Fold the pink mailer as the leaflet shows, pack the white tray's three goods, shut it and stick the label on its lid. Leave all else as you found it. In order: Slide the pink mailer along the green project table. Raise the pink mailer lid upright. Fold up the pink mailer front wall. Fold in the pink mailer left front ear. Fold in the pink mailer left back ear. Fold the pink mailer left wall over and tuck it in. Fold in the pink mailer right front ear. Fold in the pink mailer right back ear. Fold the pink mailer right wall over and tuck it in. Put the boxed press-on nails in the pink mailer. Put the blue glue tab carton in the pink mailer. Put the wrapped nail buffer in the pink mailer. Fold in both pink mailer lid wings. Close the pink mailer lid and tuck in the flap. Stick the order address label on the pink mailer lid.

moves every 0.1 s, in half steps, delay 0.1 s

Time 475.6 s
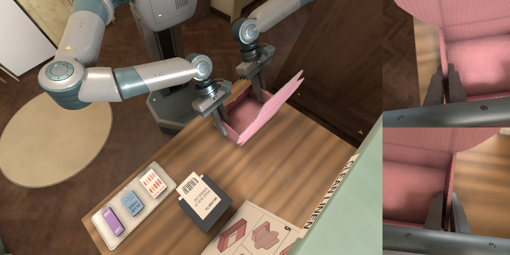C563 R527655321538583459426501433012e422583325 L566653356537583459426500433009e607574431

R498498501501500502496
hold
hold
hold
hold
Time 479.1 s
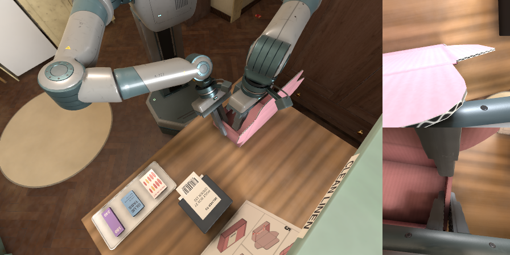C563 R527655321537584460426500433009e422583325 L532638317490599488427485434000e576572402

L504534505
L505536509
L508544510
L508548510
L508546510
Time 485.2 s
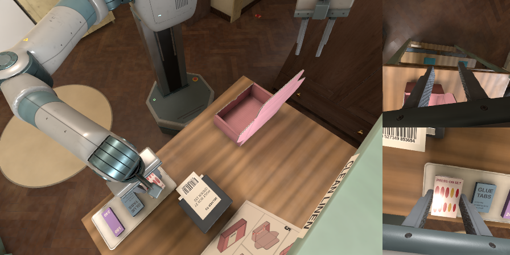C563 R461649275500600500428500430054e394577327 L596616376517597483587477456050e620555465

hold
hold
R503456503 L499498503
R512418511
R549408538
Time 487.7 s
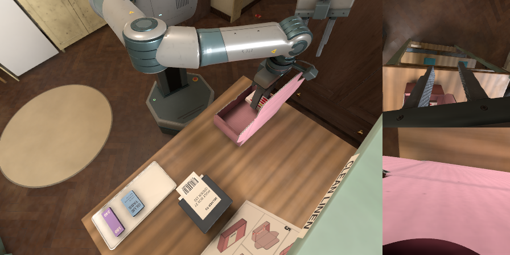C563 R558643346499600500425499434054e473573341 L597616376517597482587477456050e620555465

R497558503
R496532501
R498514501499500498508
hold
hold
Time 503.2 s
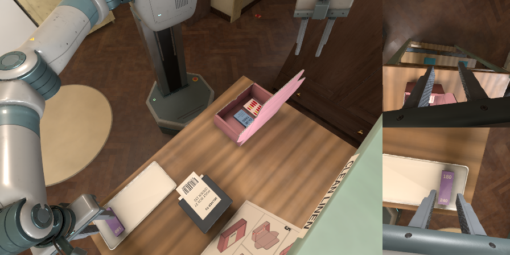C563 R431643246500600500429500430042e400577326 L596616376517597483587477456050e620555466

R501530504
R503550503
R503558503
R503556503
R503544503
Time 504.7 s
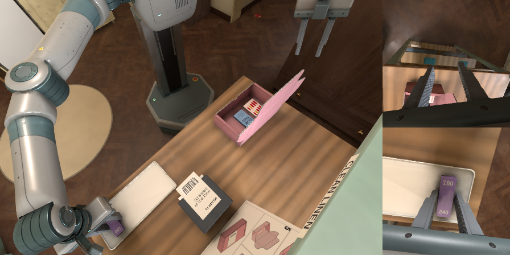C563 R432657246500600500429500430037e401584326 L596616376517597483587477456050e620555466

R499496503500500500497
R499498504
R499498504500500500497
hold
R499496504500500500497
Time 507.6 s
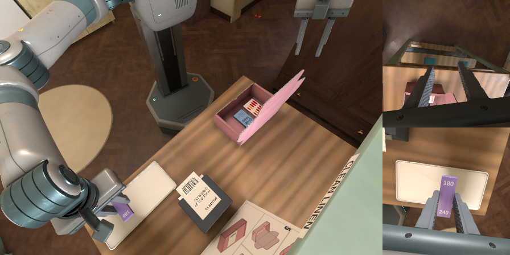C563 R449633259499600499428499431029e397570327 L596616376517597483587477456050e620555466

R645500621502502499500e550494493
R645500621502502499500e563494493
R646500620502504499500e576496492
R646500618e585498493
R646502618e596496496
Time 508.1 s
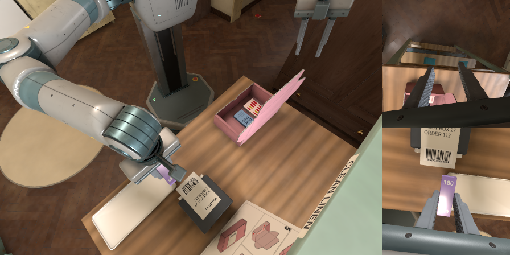C563 R479633283499600499427499432029e405568326 L596616376517597483587477456050e620555466

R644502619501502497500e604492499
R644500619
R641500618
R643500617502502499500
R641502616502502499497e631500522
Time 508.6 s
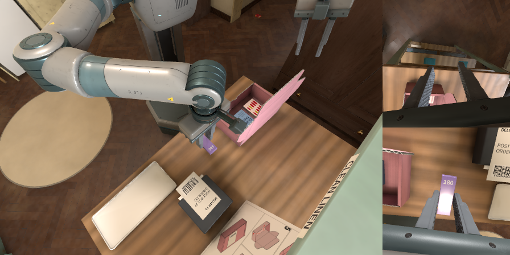C563 R506633304500600499426499433029e425567326 L596616376517597483587477456050e620555466

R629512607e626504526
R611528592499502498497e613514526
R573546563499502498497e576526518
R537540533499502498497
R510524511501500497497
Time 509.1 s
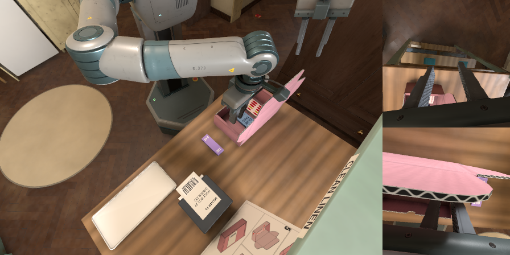C563 R534637326499600500425499434020e449568331 L597616376517597482587477456050e620555466

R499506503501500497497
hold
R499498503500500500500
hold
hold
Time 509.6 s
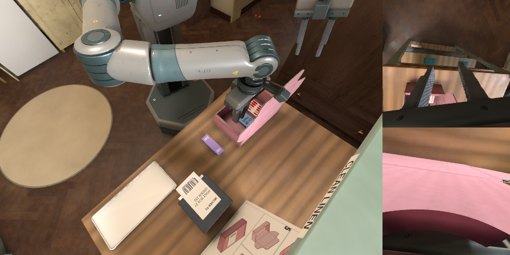C563 R536640328500600500425500434016e450570331 L596616376517597482587477456050e620555466

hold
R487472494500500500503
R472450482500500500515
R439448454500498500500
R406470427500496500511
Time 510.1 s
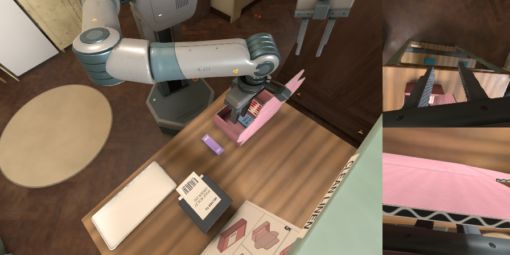C563 R535637327500600500425500434031e449568331 L597616376517597483587477456050e620555466

R388498412500496500500e405506476
R388522412500496500500e403518479
R419546438e433528485
R454560465500498500500e467536490
R481550488
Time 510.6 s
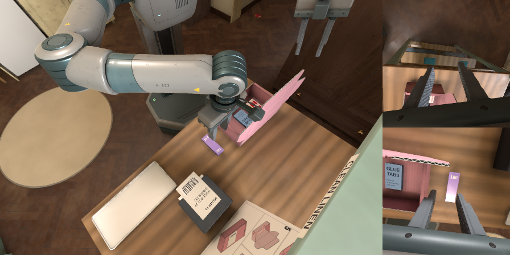C563 R515637311500600500426500433042e431569327 L596616376517597482587477456050e620555466

hold
hold
hold
hold
hold
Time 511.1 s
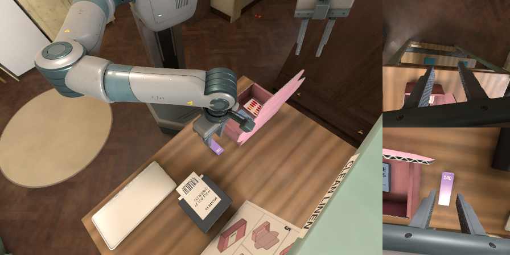C563 R513643310500600500427500432042e429572326 L596616376517597482587477456050e620555466

hold
hold
R497498499
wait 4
R499524503
R499548504
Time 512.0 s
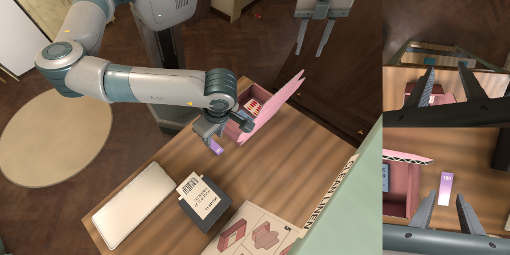C563 R513644309500600500427500432042e429572326 L596616376517597483587477456050e620555466

R499564504
R501564504
R499554503
R499540503
R499524503
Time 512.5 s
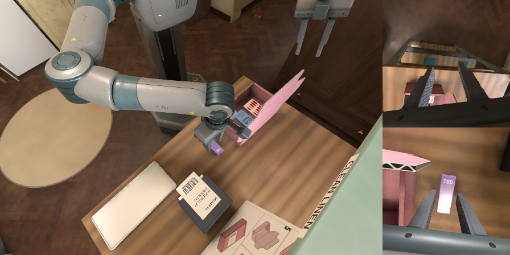C563 R514655310500600500427500432042e430579325 L596616376517597483587477456050e620555466

hold
R498502501
hold
R498498501499500498497
hold
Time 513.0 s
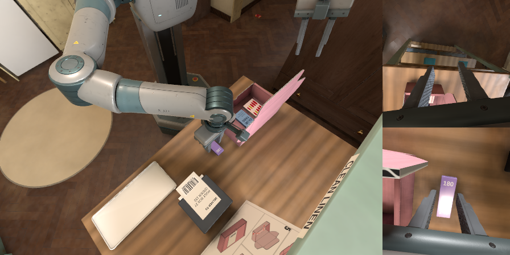C563 R514658310500600500427500432042e430580325 L596616376517597482587477456050e620555466

hold
R498498501500500500497
hold
R499498503500500500497
hold
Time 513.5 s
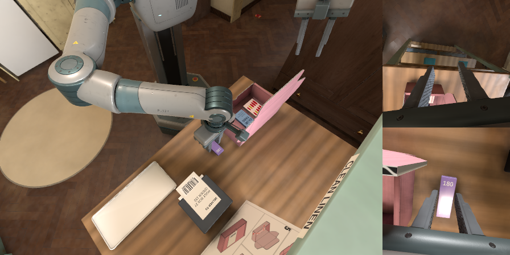C563 R514658310500600500427500432033e430581325 L596616376517597483587477456050e620555466

R499498503500500500497
hold
R498498501500500500497
hold
R498498501500500500497
R498488501
R496470501e503480501
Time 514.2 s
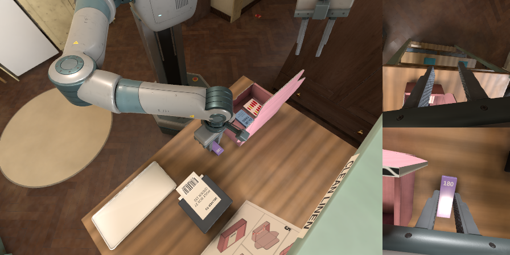C563 R514658310500600500427500432029e430581325 L596616376517597483587477456050e620555466

R498448501
R496434501
R499440503
hold
R499482503
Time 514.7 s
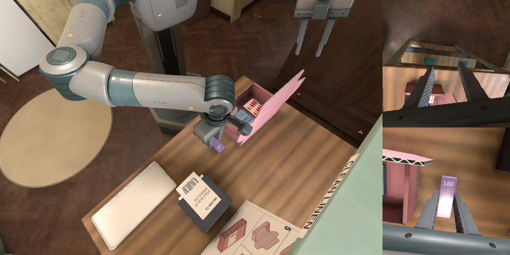C563 R513649310500600500427500432029e429575326 L596616376517597482587477456050e620555466

hold
hold
hold
R501456504
R510420511
R548410540e547454513
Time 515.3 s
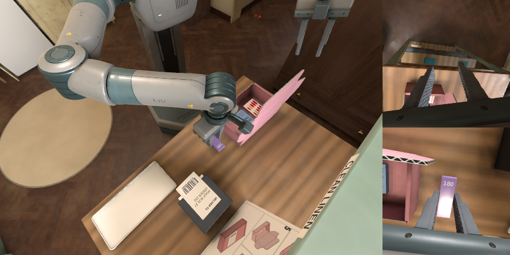C563 R513646310500600500427500432029e429574326 L596616376517597483587477456050e620555466

R585432572500504500500e586460521
R609472593e609480525
R611508592500506500500e611502526
R580552569500504500500e585528519
R544582540
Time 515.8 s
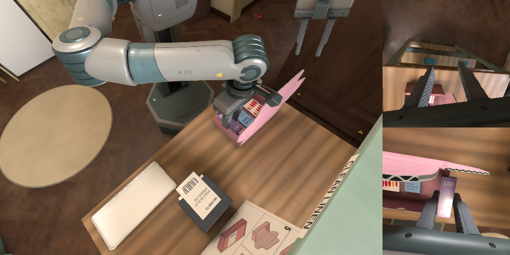C563 R530635322500600500425500434029e444567329 L597616376517597482587477456050e620555466

R514600516
R502598506
R499580503
R499558503
R498534501
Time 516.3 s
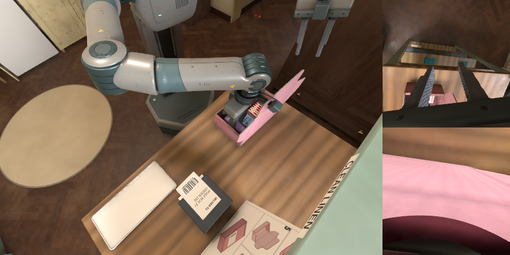C563 R535653327500600500424500435029e450577330 L596616376517597483587477456050e620555466

R498516501500500500507
hold
hold
hold
R496460501
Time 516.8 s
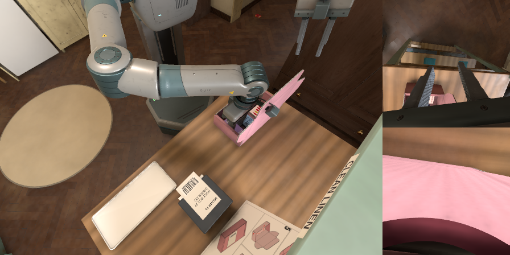C563 R536657327500600500424500434036e451580330 L597616376517597482587477456050e620555466

R496420501e499456503
R496382501497496499500e498430505
R492368503496488501500
R480372503493462505500
R467384503491432510504 L495494498
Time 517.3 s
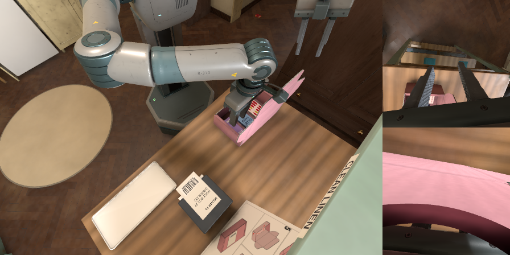C563 R535642327500600499426500433036e450570330 L597616376517597483587477456050e620555466

R456402501486408514500 L482482479
R453412498484394514500e479444505 L465466455
R456420488483388517500e477446506 L447452429501504497500
R460424476483386517505 L437448412503510497500
R470428458483386517500 L439458401506526494500
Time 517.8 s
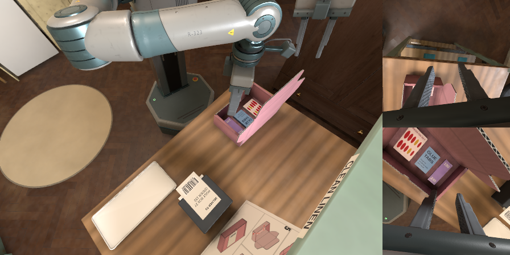C563 R528622327496599488478487403040e445558332 L593612371517597483587477456050e617552459

R481432439483388517505 L448472395512542492500
R501440425482396515500 L459488402515552488500
R521450416486410514500e506484506 L468496416515550488500
R546468420488438508500 L479500446509536490500
R560486434493466505500
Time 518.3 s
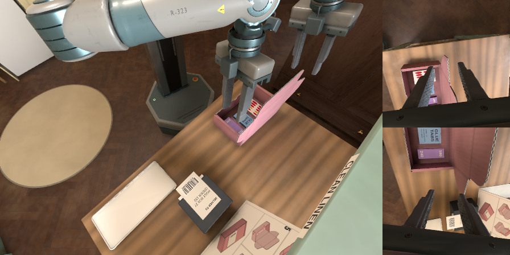C563 R526608313500597474556478420050e441552332 L582607349518597487568478430050e605548437

R549498459 L497498492499508498500
hold
hold
hold
R498498501
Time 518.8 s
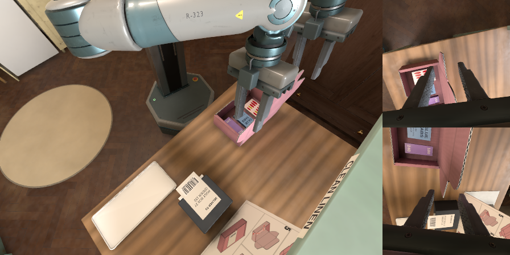C563 R534607306502596472564477426050e448552334 L582607347519597486564477426050e603548434

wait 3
L499498503
hold
hold
R498524501506500506493 L499522503506500506493
R498548501513500512486 L499548503515500512486
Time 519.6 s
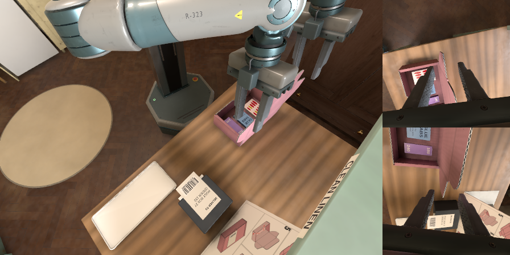C563 R534607306502596472564477426050e448552334 L581607347519597486564477426046e603548434

R500568500519500517500 L501568502519500517500
R501570502519500519464 L501570502519500517464
R501550502515500512500 L501548502513500512500
L497524503
hold
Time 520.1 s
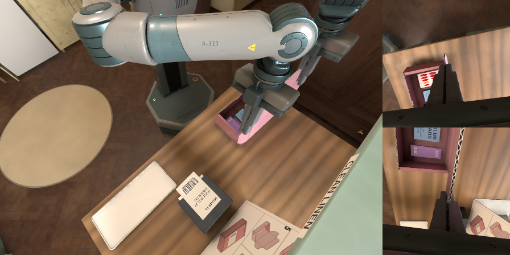C563 R534617305492598482565492425002e456558335 L582617347509600497565491425002e603555430

R499518503503504501500 L497520503503496501500
R494520508502524499500 L492520507501476502500
R488520519503548497500e497506499 L484522516499450503500e501500504
R483520525505568496500e497508499 L477522519497432503500
R486520526507580495500e509506501 L477520519498420505500
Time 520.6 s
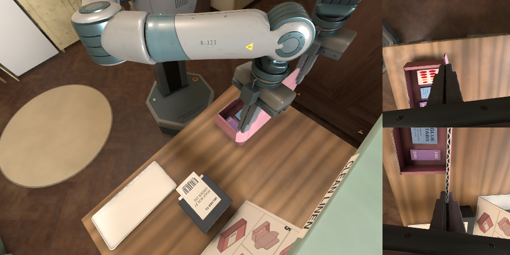C563 R533617307492598484552490415002e456559335 L580617348509599496577490437002e603555430

R490520525508584497500 L477520514498416507500
R493518524508586497500 L478520510499414509500
R498518524509586497500 L477518508500414511500
R499518526513586495500 L476518504498414511500
R502516525514586493500e503516497 L475518502496414514500
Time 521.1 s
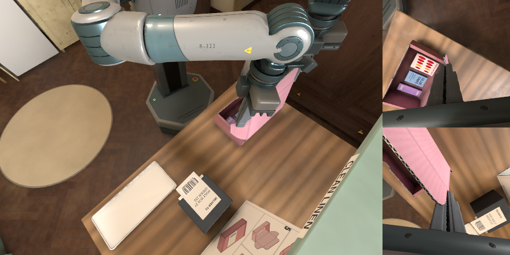C563 R531618311490599491502492400002e455559335 L577618350507600496598492485002e603553431

R504516524516586492500e496516495 L475516500495416517500
R504516524515584488500e483516489 L475518500493416515500
R502516525512582487500e469516485 L473518501490418514500
R501518527507580483500e455516480 L472520504484422510500
R499520526503574478500e434514477 L470522506480428505500
